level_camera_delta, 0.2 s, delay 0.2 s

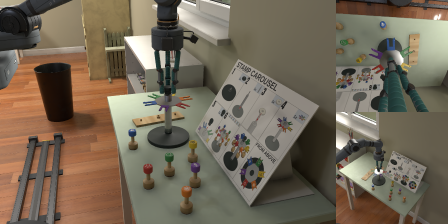R -4 380 1015, 0 100 0, -86 0 51, 28. Camera 570, 0 42 91, 100 1 0

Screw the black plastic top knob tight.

R500500500499604499497
